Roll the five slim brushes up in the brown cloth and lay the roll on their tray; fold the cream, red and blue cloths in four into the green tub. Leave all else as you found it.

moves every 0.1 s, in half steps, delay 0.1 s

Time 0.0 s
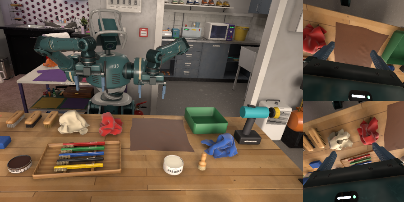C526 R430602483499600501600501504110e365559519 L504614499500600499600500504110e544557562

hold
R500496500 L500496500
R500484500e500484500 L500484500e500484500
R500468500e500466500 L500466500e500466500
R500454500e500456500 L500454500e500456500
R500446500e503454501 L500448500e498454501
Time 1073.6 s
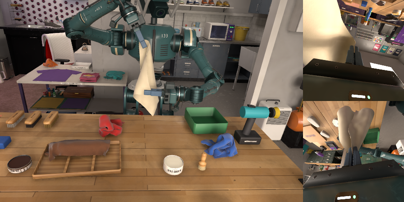C526 R494546474547586483497521598002e407534510 L495587452400500500500500400002e588593516

hold
hold
hold
hold
hold
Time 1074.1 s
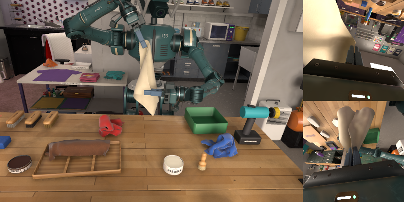C526 R494546474547586483497521598002e407534510 L495587452400500500500500400002e588593516

hold
hold
hold
hold
R497506499 L511498504499500494500
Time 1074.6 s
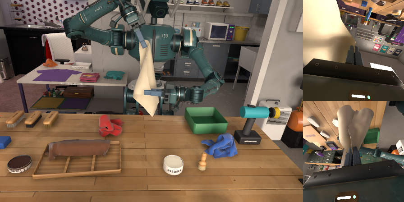C526 R494546474547586483497521598002e407534510 L495587452400500500500500400002e588593516

R496512500499500503500 L523494507498498486500
R495518502 L531490511497498479500
R495520504500500504500 L533488512497498477500
R493522503500500504500 L538490512498498475500
R492524501500502504500 L541490515497498473500
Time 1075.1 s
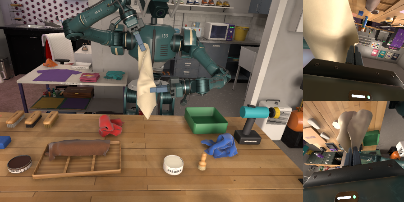C526 R493550475545588483496521598002e406536510 L502584454401516498502498400002e596588517

R490526502498502505500 L544488516495498469500
R491526504498500505500 L544488516497498469500
R491526504500500504500 L542488516497498469500e536442506
R490526502500502504500 L541492519495498469500
R491526504498502505500 L538494518495498469500
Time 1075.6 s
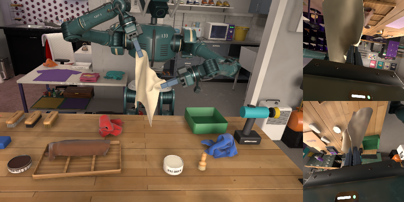C526 R490557476541589481496522598002e404538511 L514581459410543495503494400002e608574519

R493526505498502505500 L534496518496498471500
R491528504498502505500e492502506 L530496519496496471500
R490528502498500505500 L528500523495496469500
R491528504498500505500 L526500526494496467500
R490530507499502507500 L525500528494496467500
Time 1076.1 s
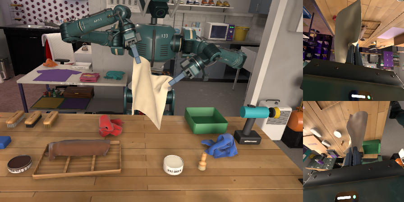C526 R488564477536591479496524597002e401540512 L522581464426567489504489401002e614563522

R490532507499502507500 L527502532494496467500
R490532507498502505500 L525504533494494466500e511462510
R490532507498502505500 L525504533494494466500e508460508
R490532507498502505500 L523502532494496467500
R492530506498502505500 L522502530493494470500
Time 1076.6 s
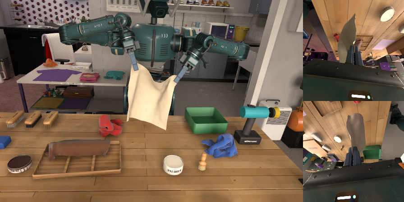C526 R485573478531592477497525597002e399542513 L529581473451585482505482402002e617553525

R491528504499500507500 L519502529493494470500
R491526504 L519502529495496474500
R493524505500502504500 L516502526496496476500
R495520504497502503500 L513504520496496480500
R495514504 L510502513495498485500
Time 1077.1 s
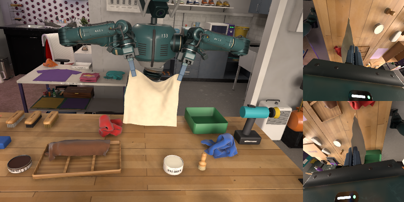C526 R483581480526594476497525597002e398545513 L534582481475594475504475403002e616547524

R496508502499500503500 L506500508499500492500
R498502501501500502500
hold
hold
hold
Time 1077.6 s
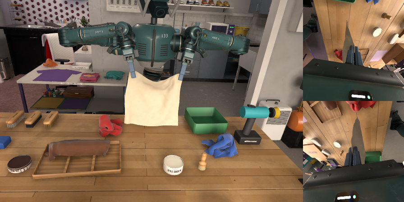C526 R482582480525594476496526597002e397546514 L536582482480594474503474403002e615545524

hold
L498502501
hold
L498500501
hold
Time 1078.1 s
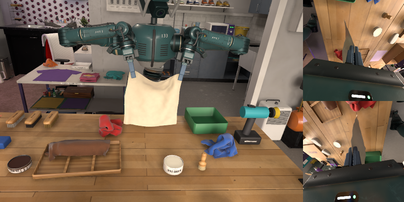C526 R482582480525594476496526597002e397546514 L535582482480594474503474403002e615545524

hold
hold
hold
hold
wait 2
R499504498 L504504498501498497500
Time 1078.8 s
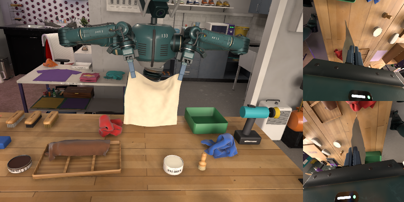C526 R482582480525594476496526597002e397546514 L535582482480594474503474403002e615545524

R497508497502500499500 L506508499501498493500
R494512496504500498500 L510510498502498490500
R492514497504500498500 L512510497503498488500
R494514496504500498500 L512512497504498489500
R494516496504500498500 L509514496504498489500
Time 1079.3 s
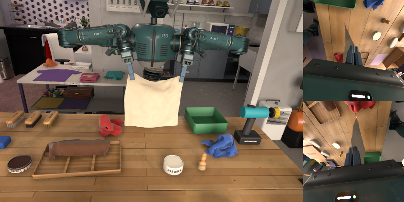C526 R481584480526594478497524597002e397547514 L537584482487596476503476403002e613545522

R496518495 L507516495505498491500
R497518493502500499500 L506516493504498494500
R500520489504500500500 L504518489503498497500
R500522485e505506496 L503522486
R499524478503500501500e505502496 L502526479503500501500
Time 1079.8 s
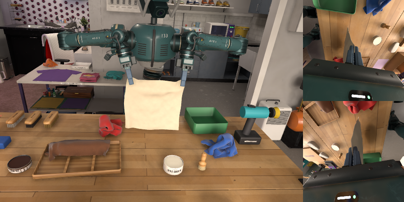C526 R480590477526595482497520598002e396550514 L539589480494598480503480402002e611546520

R500526474502500499500 L500526474503500501500
R501528471502500499500 L501528471502500499500
R502528469503500501500 L502528469502500499500e492506492
R502528469503500501500 L502528469503500501500
R502528469502500499500 L502528469503500501500
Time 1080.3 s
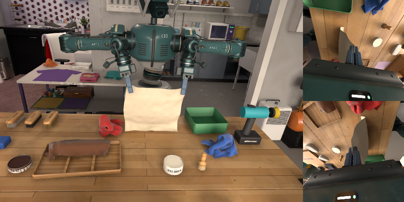C526 R480597470526595484496517598002e398553512 L539597472494598482503482402002e609549518

R499528468502500499500 L501530467503500501500
R500530465503500501500 L500528465502500499500
R502530464503500501500 L500530465502500499500
R500528465 L502530464502500499500
R501526467502500499500 L503526466
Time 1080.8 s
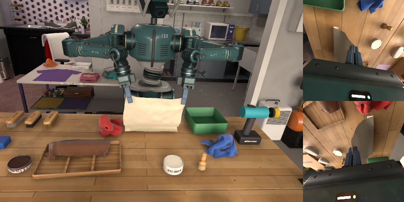C526 R481605460526596487496515599002e403557509 L540605463494599485503485401002e605553515

R501526467 L501524467
R501524467 L501524467500500500500
R501524467 L501526467
R501524467 L501524467
R501522467 L503522466
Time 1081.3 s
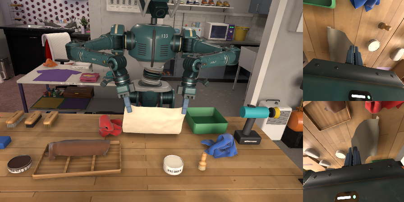C526 R481613451527596488496514599002e408560506 L540612453494599486503486401002e600556511

R502520469 L502522469
R500518470e518504492 L501520471
R500516476e515500494 L500516476
R499512483 L501512482
R500506491
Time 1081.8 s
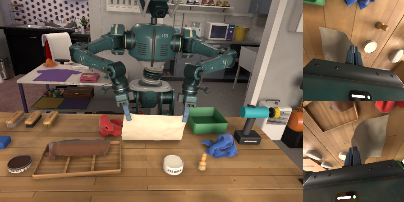C526 R481618444526596488496514599002e413562504 L540617446494599486503486401002e595559509

L501500497
R500500500
hold
hold
hold
hold
L502500499
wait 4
R498508505496500502500 L499506507497500499500
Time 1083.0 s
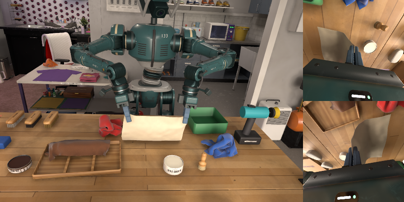C526 R481618443527596487496514599002e414563503 L541618445494599486503486401002e595560508

R497516514492500501500 L497514514494500501500
R494520522489500500500 L496520521489500500500e523500512
R495522524488500499500 L496524526487500499500
R494526527487500499500 L494524527487500499500
R493526529485500500500 L495526528487500499500
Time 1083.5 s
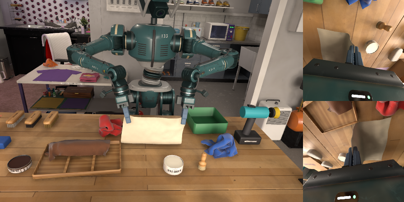C526 R480623448527594479496523597002e409565506 L540623450494597477503477403002e599560511

R493524529485502500500 L494524531485500500500
R492524532486502502500 L494524536485500500500
R493524534483502505500 L493524538484500498500
R493524534482502508500 L493524538482500499500
R493524534484502507500 L495526537482500499500
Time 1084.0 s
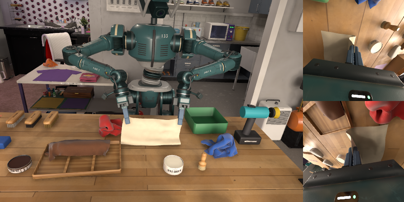C526 R479630456524590464497538593002e401568512 L538629459495593463503463407002e605564515

R495526533485502505500 L496526537485500500500
R497530532485504505500 L497528534485500500500
R498532529485504505500 L498532529485500500500
R499534527485502506500 L499534529487500499500
R498534525485502506500e502522505 L500534526487500499500
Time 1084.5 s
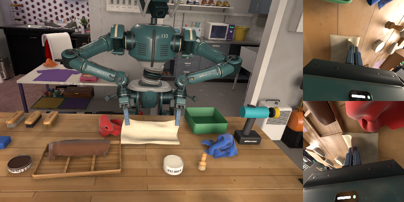C526 R477638465519585451497551586002e398573515 L537637468494586450503450414002e608570519

R499532522488502503500e502520505 L501532522487500499500
R501528517490502502500 L499530518491500500500
R499526513 L499526513493500499500
R500522509496500500500 L500522509
R500518504 L500516504
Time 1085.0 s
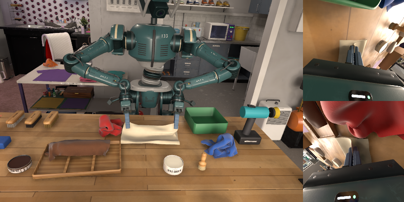C526 R477646470516581443497558582002e398579517 L537645473495581442502442419002e609577521

R500514504 L500514504
R499508503 L501508502498500501500
L500502500
hold
R500500500
hold
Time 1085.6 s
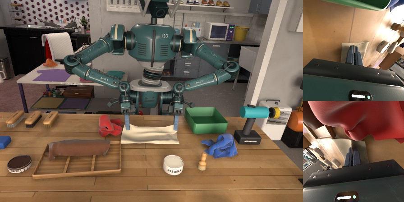C526 R477648471516580443497559581002e398581518 L536648474495581441503441419002e609579522

R500492496 L502494495502498499500
R503478486506500499500 L503480486508498499500e500474489
R503466477513498499500 L504464474513500499500
R504456470516498497500 L505454467515500500500
R505448467520498496500 L506450464518500501500
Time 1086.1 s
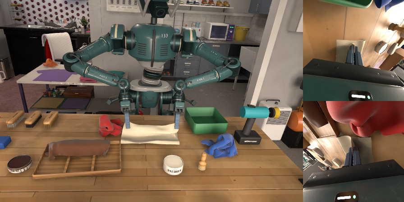C526 R478643467517584448497553585002e398577516 L537642470495585447503447415002e608574520

R506446464522498495500 L506448460521500502500
R507452462520498496500 L506452458522500501500
R505462463520498496500 L506462460522500499500
R505472463520498496500 L505472461520500500500
R505482461522498495500 L505482461520500500500
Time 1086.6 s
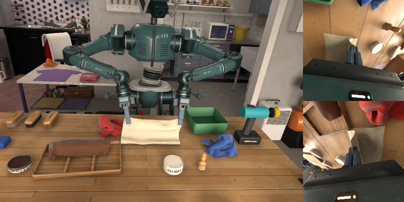C526 R479630457522591465497536593002e401568511 L539630459495593464503464407002e606564516

R505488461522498495500 L504488459520500500500
R503490462520500496500 L504492459520500500500
R503492462518500496500 L505492461518500501500
R504494463516498497500 L504494465516500502500e468492481
R502498469514500498500 L502498469513500501500
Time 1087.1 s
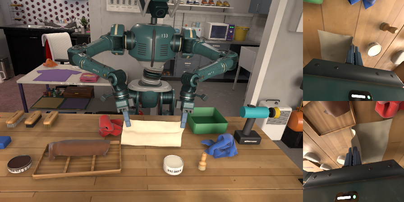C526 R481627446526595483497518598002e409566506 L540627449493598482503482402002e598562510

R501502473511500500500 L501502471513500499500
R500506476509500500500 L500504476511500500500
R501506478509500500500 L501506478509500500500
R500506480507500501500 L501506482506500499500
R500506485507500501500 L502506484504500500500
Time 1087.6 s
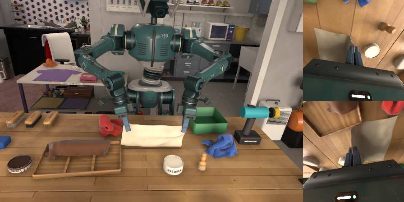C526 R481628439526596493496508600002e419567502 L540627441493599492503493400002e589563506

R500504491 L500504489504500500500
L500502496
hold
hold
hold
